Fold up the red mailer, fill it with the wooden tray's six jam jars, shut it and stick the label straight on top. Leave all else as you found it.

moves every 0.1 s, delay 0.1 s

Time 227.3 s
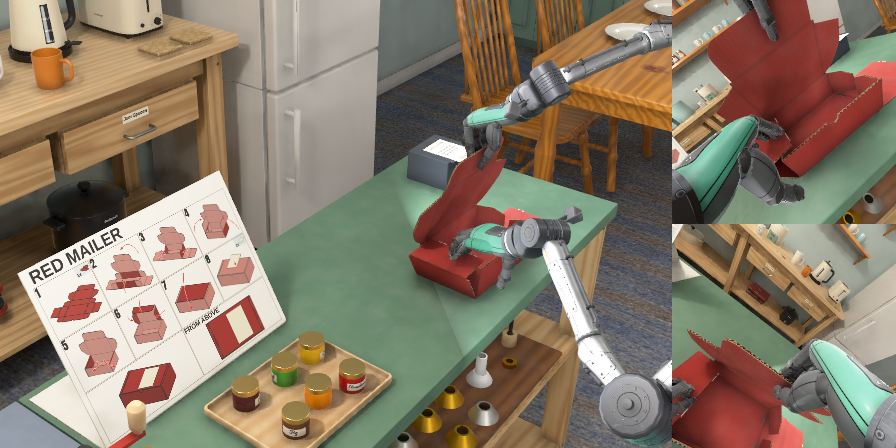C530 R568688643493600504419492558000t515537624i521550626m504551625r488549620l473550609e670624655 L570724605494596526560524424084t515497624i521399626m505397625r488393621l472408608e611715499

L498513501m499504503r500502500
Lr500504500
Li500499500m499503502r500504500
Li500501500m498503502r500504500
Li500503501m498503502r500504500
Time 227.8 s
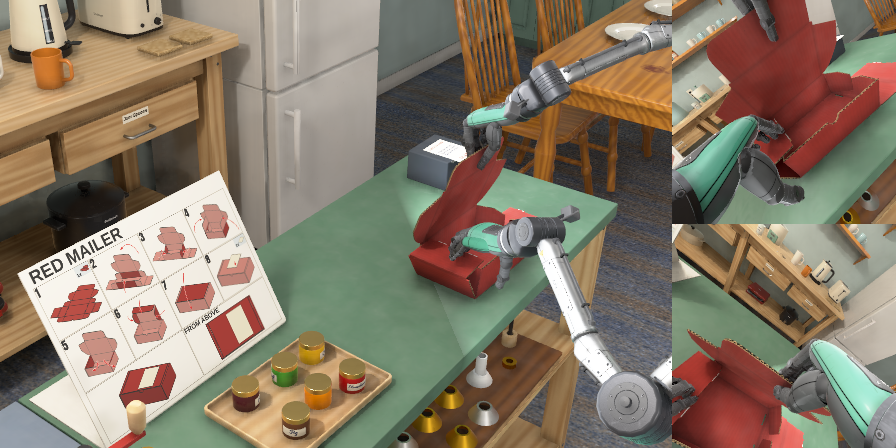C530 R568688643493600504419492558000t515537624i521550626m504551625r488549620l473550609e670624655 L569724605494596526559524423086t515497624i521396625m505396626r488398621l472409609e611715499

Li500503501m498502502r500504500
Li500504501r500504500
Li500503500m498501502r500504500
Li500503500r500505500
Li500504500m498500502r500505500
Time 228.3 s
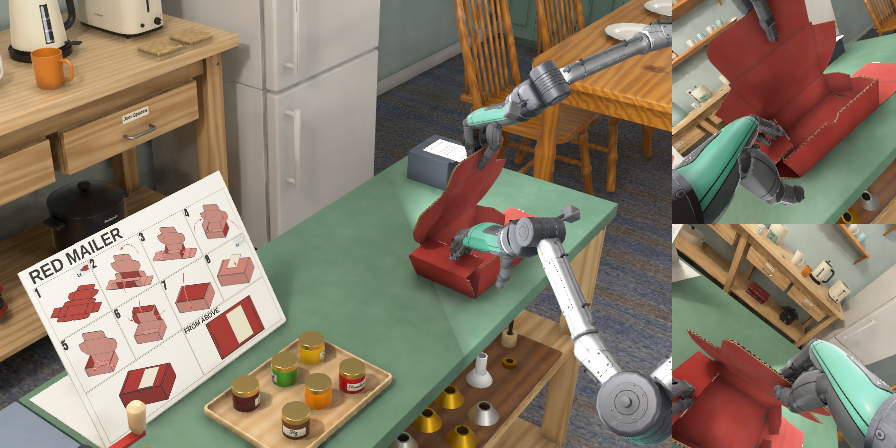C530 R568688643493600504419492558000t515537624i521550626m504551625r488549620l473550609e670624655 L570724605494596526559524423084t515497624i521401626m504396626r488404621l472409609e611715499

Li500504500m498500501r500504500
Lm498499501
Li500502500
Li500502500
Ri499487495r501499500 Lm498499501
Li500502500
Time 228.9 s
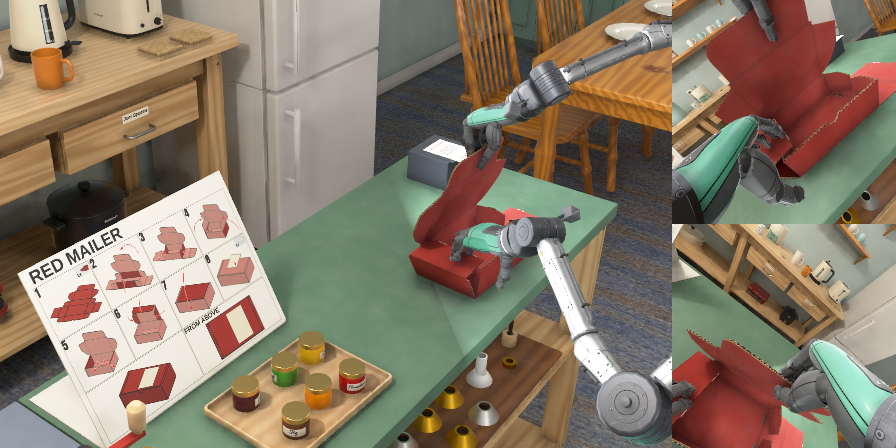C530 R568688643493600504419492558000t515537624i521551626m504551625r488549620l473550609e670624655 L570724605494596526559524423083t515497624i521404625m504394626r488408621l472409609e610715499

Li500503500r499501501
Lm499500501
hold
Lm500501501
Lr499501502
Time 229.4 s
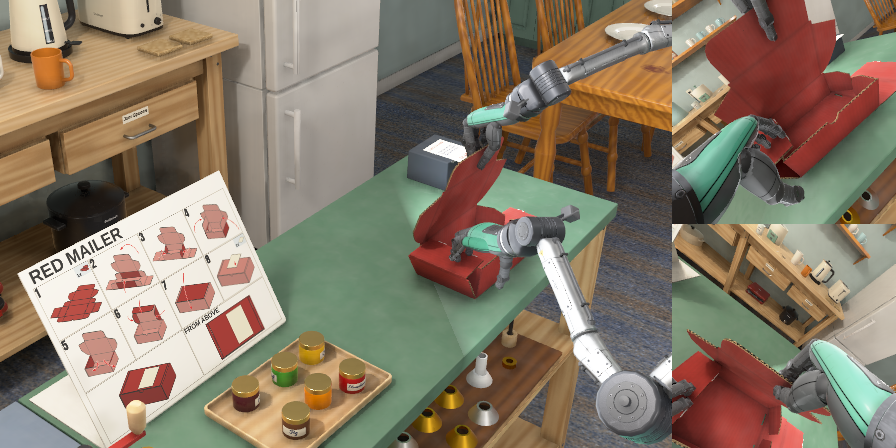C530 R568688643493600504419492558000t515537624i521550626m504551625r488549620l473550609e670624655 L569724605494597525559524423083t515497624i521405625m503393626r488409621l472409609e610715499

hold
Lm501502500
Li500503501
hold
hold
Lr498501501
hold
hold
hold
Lm501501499
hold
Li500502500r498501501
Lm500499500
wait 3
Lr497501502
hold
hold
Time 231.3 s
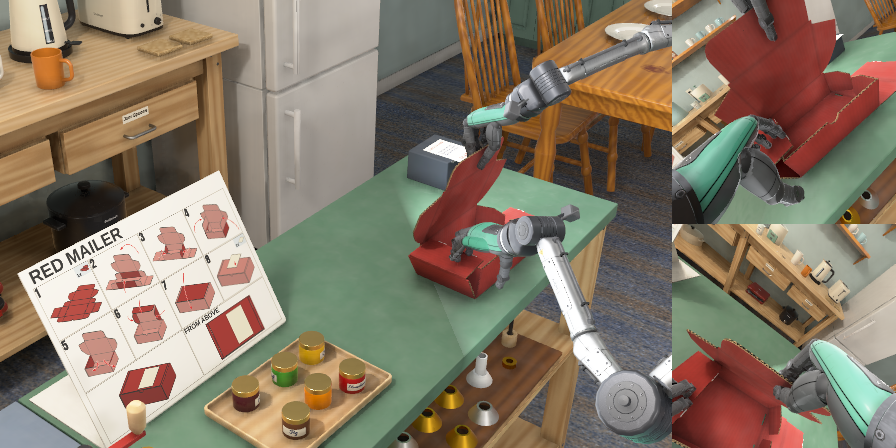C530 R568688643493600504419492558000t515537624i521550626m504551625r488549620l473550609e670624655 L569724605494597525559523423083t515497624i521406625m505394625r488409622l472409609e610715499

Lm499502500
Lm499503500r498501501
Lm500504500
Lm500504500
Lm500505501
hold
Lm500505501
Lm500506501
hold
Lm500507501
hold
Lr498500501
Lm500508501
Li501501501
Lm500509501
Lr498499501
Lm500510501
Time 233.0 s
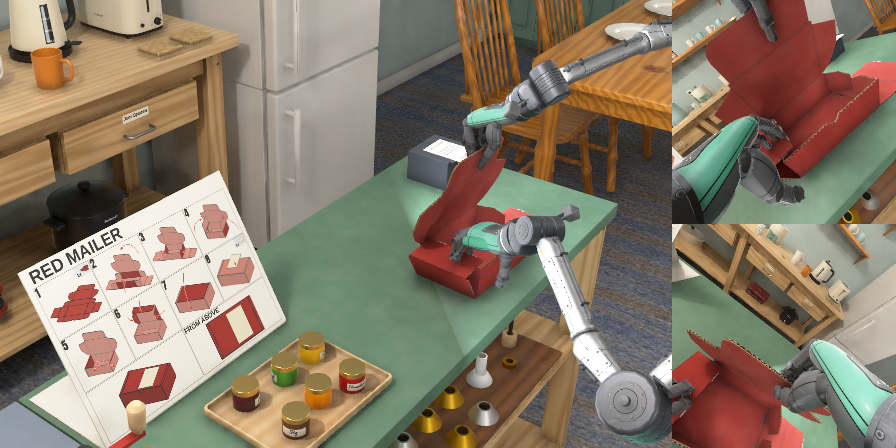C530 R568688643493600504419492558000t515537624i521550626m504551625r488549620l473550609e670624655 L569724606494597526559524423080t515497624i521406626m504398625r487409622l472409609e610715499

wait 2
Lm500510501r499500500
Li500500499
Lm500511501
Lr500499500
hold
R497502502 Lm499511501
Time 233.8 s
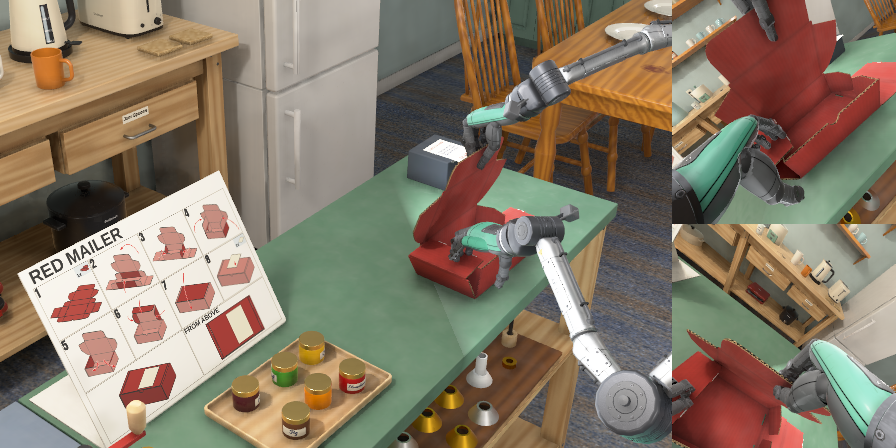C530 R568688643493600504419492558000t515537624i521550626m504551625r488549620l473550609e670624655 L569724606494596526559524423080t515497624i521406625m505399625r487409622l472409609e610715499

R494501505 Li499499500m499512501
R490500508499500499500
R484499513498500498500 Lr501500500
R479499517497500496500 Lm499513502
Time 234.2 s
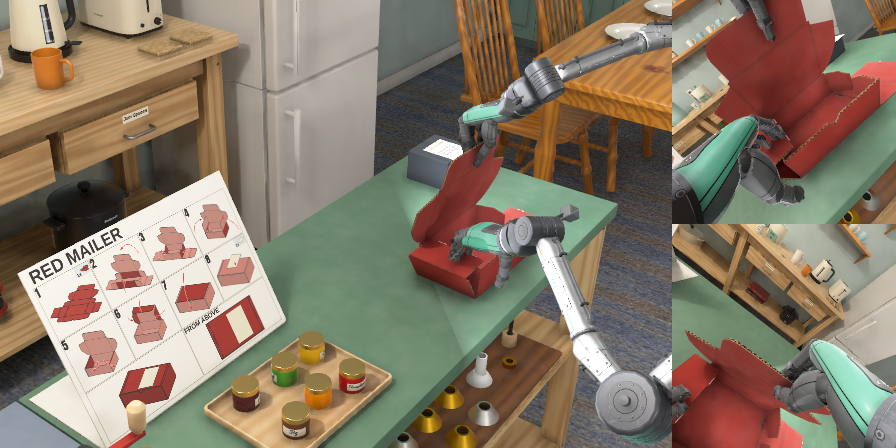C530 R565687646494600503419494558000t515537624i521550626m504551625r488549620l473550609e668626654 L569724606494597526559524423080t515497624i521405625m504398624r487409621l472409609e610715499

R476500519495500494500
R477502519494500493500 Li500500501r501500501
R478504517494500493500 Lm499514502
R482505514496500494500
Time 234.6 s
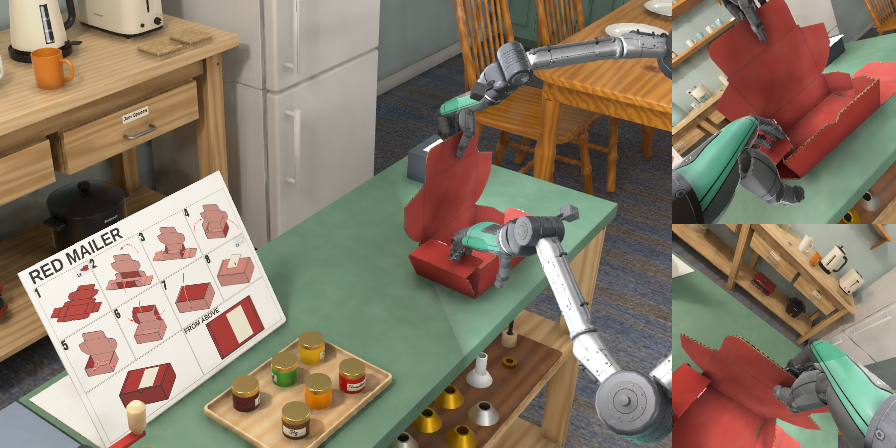C530 R556686653504600495419506558000t515537624i521550625m504551625r488550620l473550609e658636649 L569724606494596526559524423080t515497624i521405626m504399625r488408622l472409609e610715499

R488505509497500496500
R494504504499500499500 Li501500500m499514502
R501502498501500502500
R507501493503500504500e516482513 Li501500499m499515502
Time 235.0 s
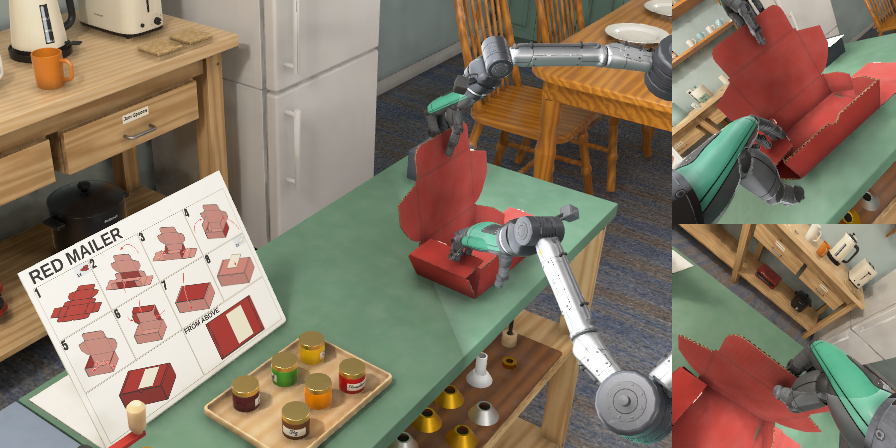C530 R554687654507600493419509558000t515537624i521550625m504551625r488550620l473550609e656638646 L569724606494596526559524423080t515497624i521406626m504399625r488409622l472409609e610715499

R512500489505500505500
R514501488505500505500
R512502490504500505500 Lr500500499
R508502493502500503500 Li499500500m499515502
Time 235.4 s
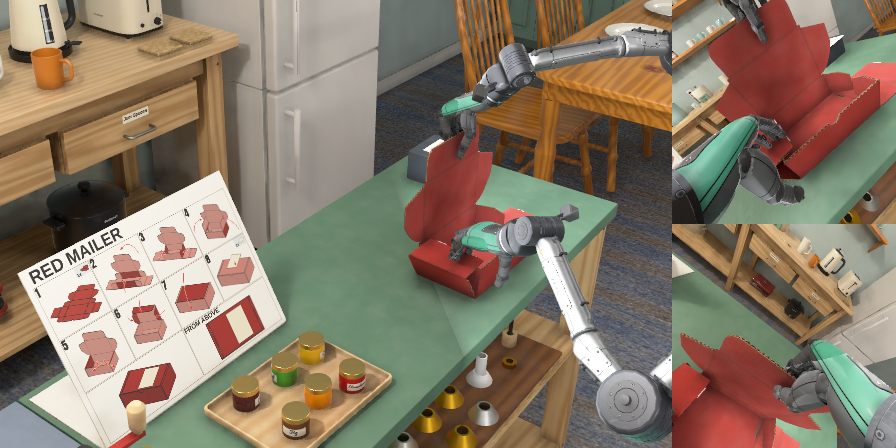C530 R560686650499600500419499558000t515537624i521550626m504551625r488550620l473550609e663630652 L569724606494596526559524423080t515497624i522406625m504399625r488408622l472409609e610714499

hold
R500502500t500518493m500497498r500498499e503503504 Li500501500
Li500503500
hold
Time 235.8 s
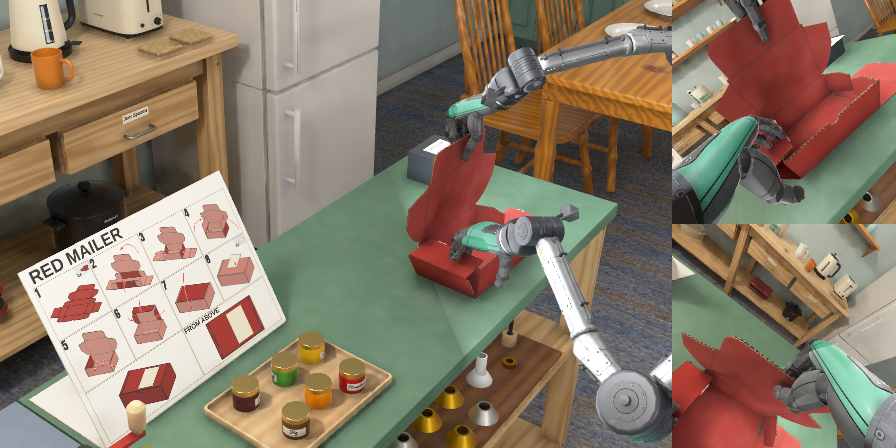C530 R561686649498600501419498558000t515537624i521550626m504551625r488550620l473550609e665630653 L569724606494596526559524423080t515497624i521407625m504399625r488409621l472409609e610715499

R498502501 Lm499516502
L499512498495501495500
L498508497495505495500i500501500
L495506497495509496500
L492505499495513496500i500501500m499516501
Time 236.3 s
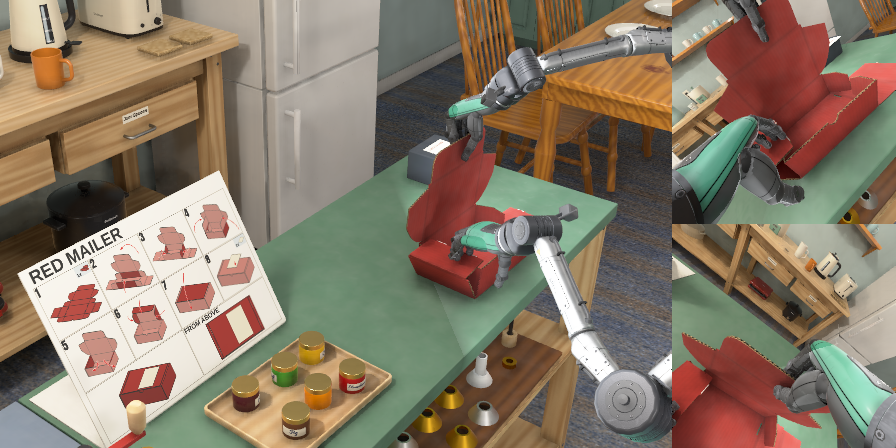C530 R561686649498600501419498558000t515537624i521550626m504550625r488550620l473550609e665630653 L568723605497597525554522419078t515497624i521408625m504400626r488409621l472409609e608713499

L490506499495516496500
L491506497496518497500
L491506496497518499500m500509500
L491506496497518499500m500507501
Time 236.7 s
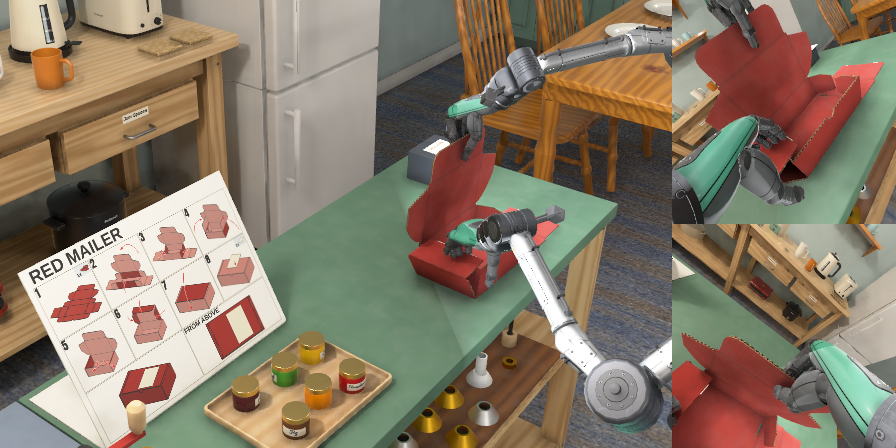C530 R561686649498600501419498558000t515537624i521550626m504551625r488550620l473550609e665630653 L566723605503597522535520408075t515497624i521409625m503406626r488409621l472409609e604709500

L491505497497518500500m500505501
L491504498497518500500m500504501
L490505499498518501500m500502501
L490504500498519501500m500500501
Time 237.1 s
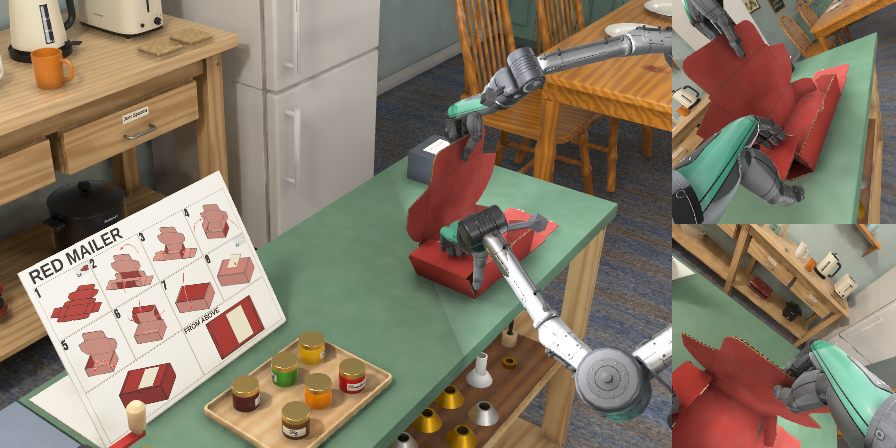C530 R561686649498600501419498558000t515537624i521550626m504551625r488550620l473550609e665630653 L562723603507598519509519402074t515497624i521409625m504408626r488409621l472409609e600705504

L490504500499519502500m500497500
L489504501500518502500m500496500
L489505502502517501500m499494500
L490504503504517501500m499494500
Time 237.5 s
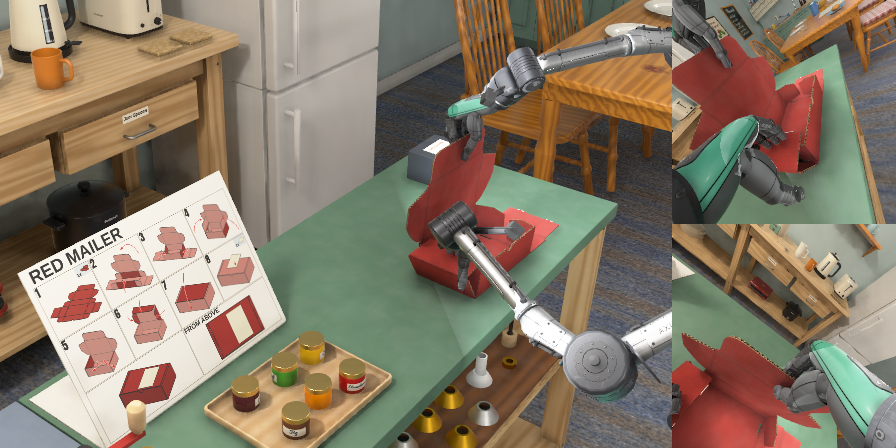C530 R561686649498600501419498558000t515537624i521550626m504551625r488550620l473550609e665630653 L558723603510598519478521405075t515497624i521409625m504406626r488409621l472409609e597702511

L490504503506516500500m499493500
L491505503509514499500
L492505502511513497500m500496500
L493504502511512497500
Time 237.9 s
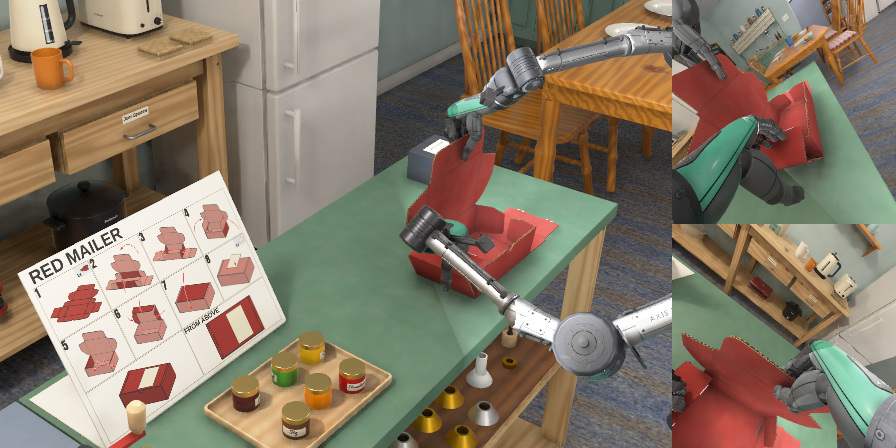C530 R560686649498600501419498558000t515537624i521550626m504551625r488550620l473550609e665630653 L555725604515595527461531413078t515497624i521409625m503400626r488409621l472409609e595700518

Rm500497499r501497499 L493504502510510496500m501502500
L494505502510509495500i500501501m501504500
L495505503509508495500m500505500
L497504503506505496500m500505500
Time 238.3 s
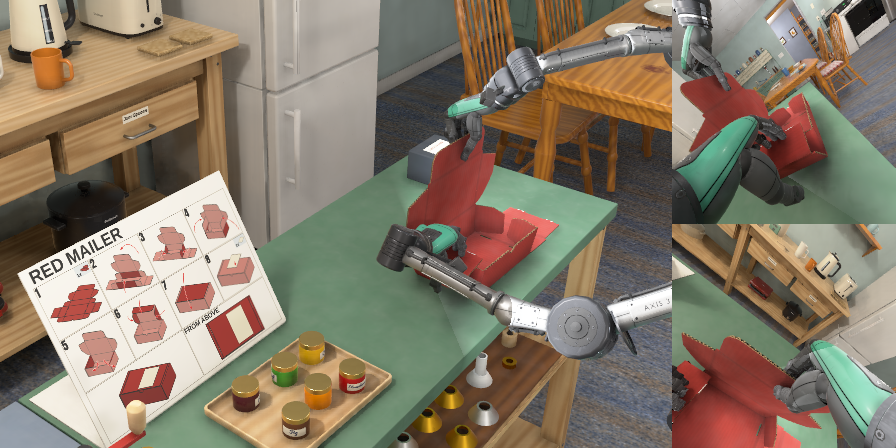C530 R561686649498600501419498558000t515537624i521550625m504550625r489549620l473550609e665630653 L553726606526588539451547427077t515497624i521409625m504401626r488409621l472409609e594696527

L499503502503502497500m500505500
Lm500505500
L500502500m500504500
Lm500504500
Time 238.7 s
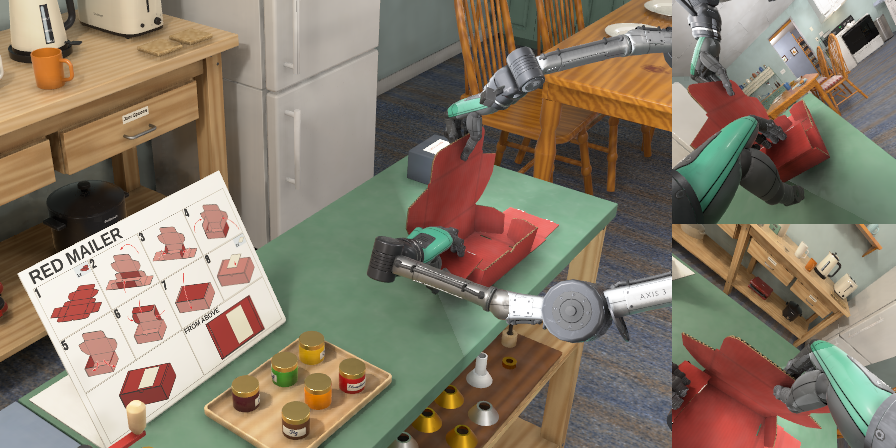C530 R561686649498600501419498558000t515537624i521550625m504550625r489549620l473550609e665630653 L552726606531585542450552431075t515497624i521409626m504406626r488409621l472409609e593695530

Lm500505499
Lt500495500i500503500r500506500l500505501
L500501501501499501500t500490500i500509500m500510500r500511500l500511501
L501501502502498501500t500488500i500510500m500512501r500512500l500509500
L501501502503497500500t500496500i500511500m500512501r500505500
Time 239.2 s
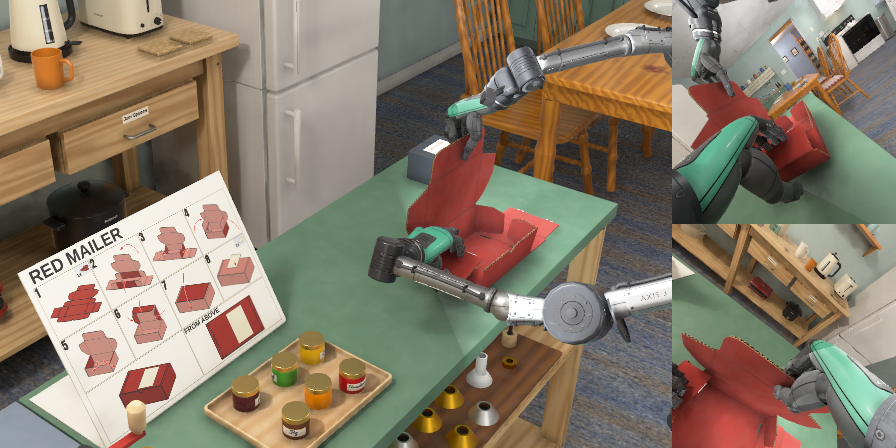C530 R561686649498600501419498558000t515537624i521550625m504550625r489549620l473550609e665630653 L553726607529585545450553432060t515489624i522414626m504412625r488419621l473420610e594696528

L501503502502498500500t500497500i499504500m500506500r500503500
L501504502502498501500t500497500i499504500m500505500
L501504503t500497500i499504500m500506500
L501504502501499500500
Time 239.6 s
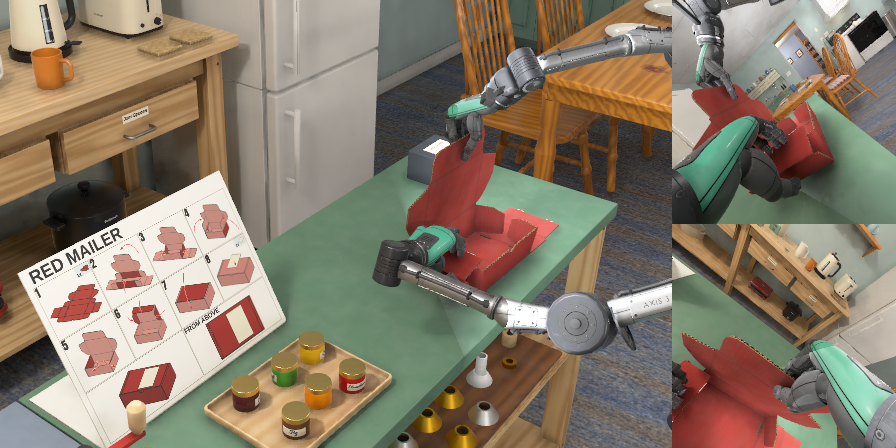C530 R561686649498600501419498558000t515537624i521550625m504550625r489549620l473550609e665630653 L553726608528583549452556433053t515485624i521418626m504416626r488421621l473420609e595699527

L501504503502499500500m500506499
L501504503502499501500t500498499i500501499m500502499
L501503505500499502500t501491499i500504499m500503499
L502502508498499502500t501484498i500508499m500504499
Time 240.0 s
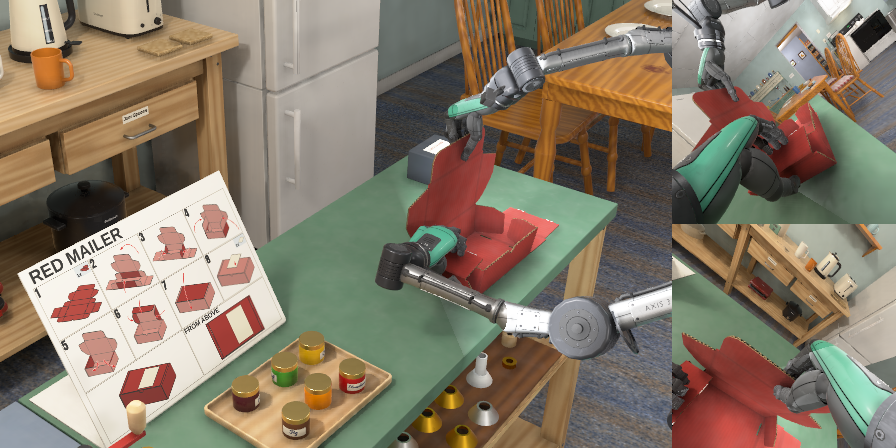C530 R561686649498600501419498558000t515537624i521550625m504550625r489549620l473550609e665630653 L554726609527581552452558434048t515482624i521419625m504419625r488421621l473420609e596700527

L503502510496499503500t501484497i500510499m500506499
L504501511496499504500t499507501i500503500m500503500
L504501512495500505500t498513501
L504502513493500507500t498515502m499501501
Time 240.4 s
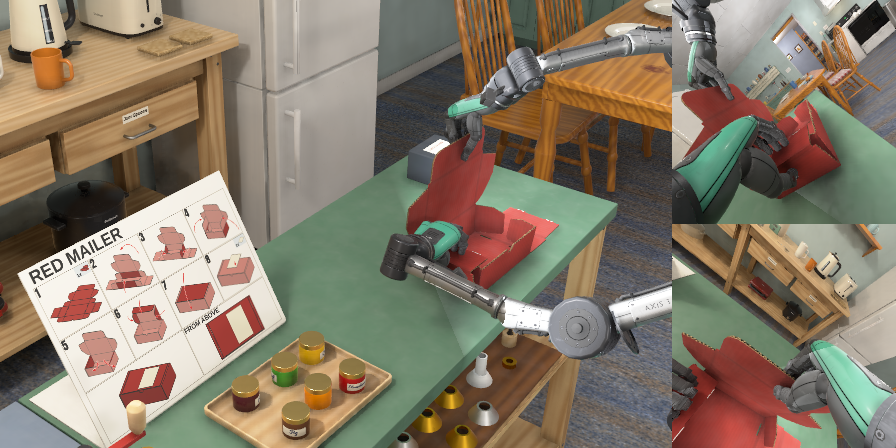C530 R561686649498600501419498558000t515537624i521550625m504550625r489549620l473550609e665630653 L555726613522585547449552431043t515481624i521423625m504422625r488421621l473420609e596700528

L504502513492501509500t499505501
L503503513492501509500t500499500i499501501
L502504513491500509500
L502505512491499511500
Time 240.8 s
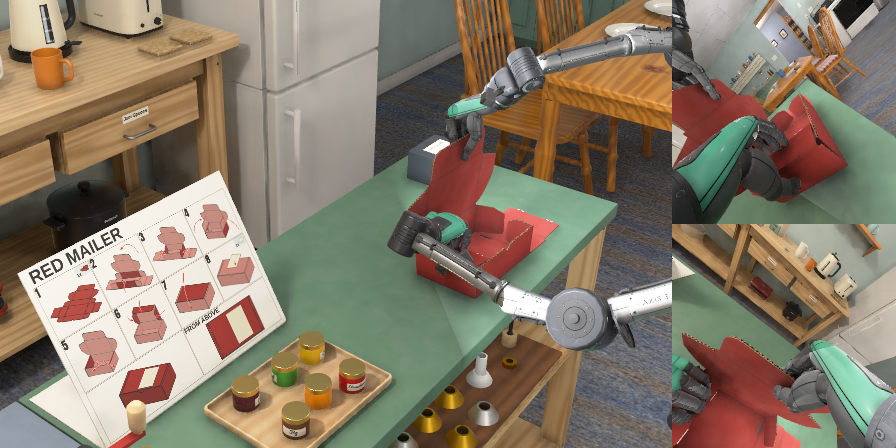C530 R561686649498600501419498558000t515537624i521550625m504550625r489549620l473550609e665630653 L556726618512592537443537427049t515486625i521421626m504422625r488421621l473420609e595698530

L501506511491499513500m500502500
L501509510490499513500t499496499
Rt501518493i499488495m500498499r500497498 L500511510490498512500i500504499r500504500l500504500
L499514509491498511500t499488499i500505499m500502500r500506500l500506500
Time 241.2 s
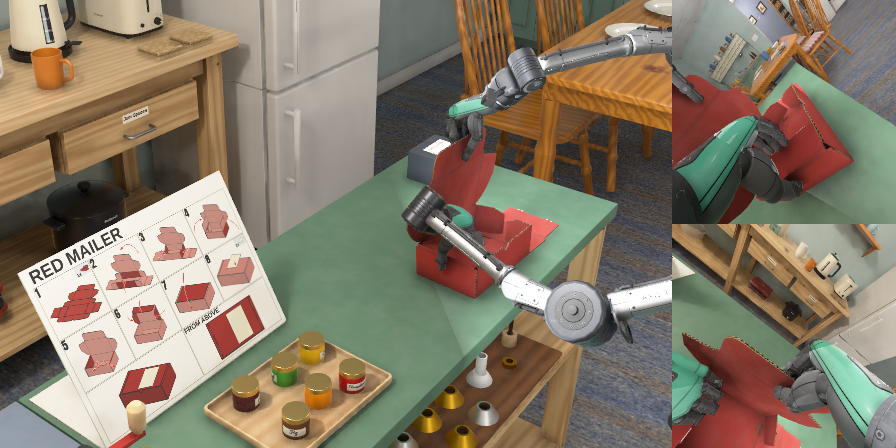C530 R561686649498600501419498558000t515537624i521550625m504550625r489549620l473550609e665630653 L556725621496596526439518423053t516491624i521422626m504423624r488422621l472421609e595696531

L498516507491497510500t500486499i500505499
L497518506491497510500t499484499i500505500m500502501
L496519506492497509500t499482499
Lt499480498i500506500
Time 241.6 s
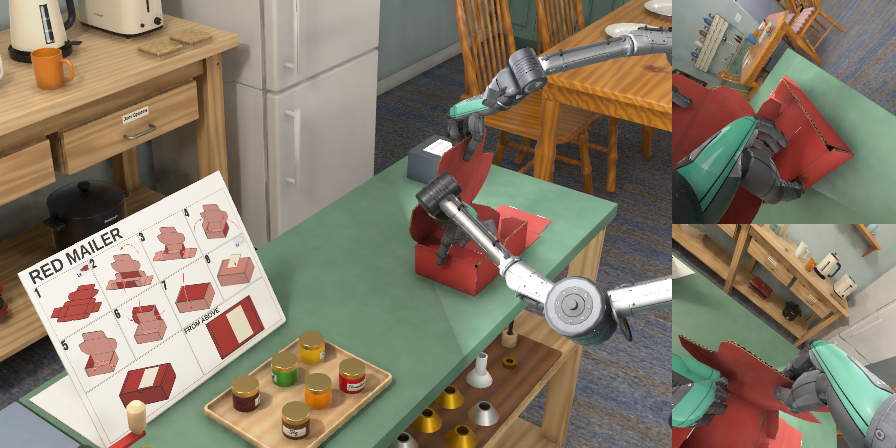C530 R562686649498600501419498558000t515536624i521549625m504550625r488549620l473550609e665630653 L556725623483597520440506420053t517493625i520424624m504425623r488427621l472426609e594696531

Lt499479498
Lt499477498i500506501m500501502
Lt499476497i500507501m500502502
L496518501496499501500
L496514499500499497500t499474496i500508500
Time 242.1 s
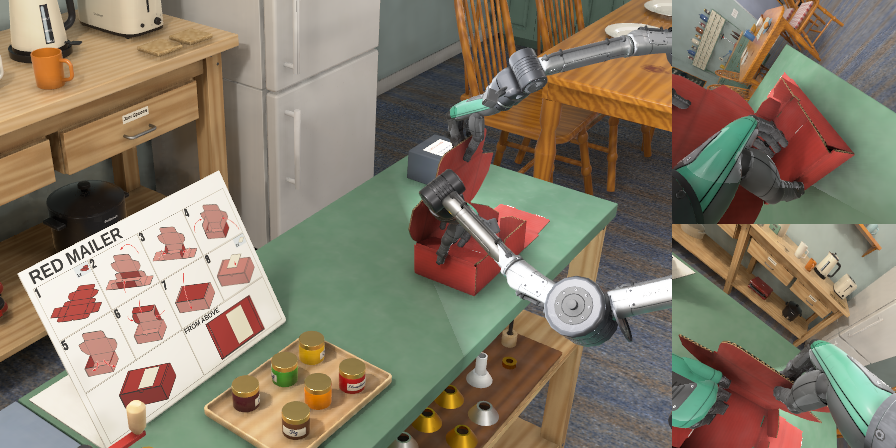C530 R561686649498600501419498558000t515536624i521549625m504550625r488549620l473550609e665630653 L556725623483596520440506420053t517493625i520424624m504425623r488427621l472426609e594696531

L497510498504499495500t500473496m500503501
L499505497507499494500t500473496i500510499
Rt502520493i499491496 L500502498509500493500
L501500499511502492500t501480498i500511499m500503500
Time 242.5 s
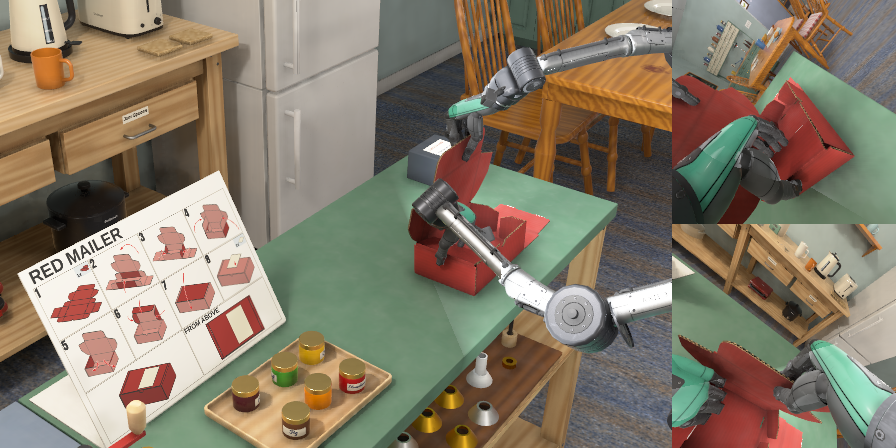C530 R561686649498600501419498558000t514536624i521548625m504550625r488549620l473550609e665630653 L556725622491595530442519421050t515488624i520421626m504424625r488427621l472426609e596699528

L501499499512504491500t502484499i500510499m500502500
L501499498513505490500t502486499i500510499m501501500
L501500499511504492500t502487499i501510499
L502501500506502495500t501485499i501511498
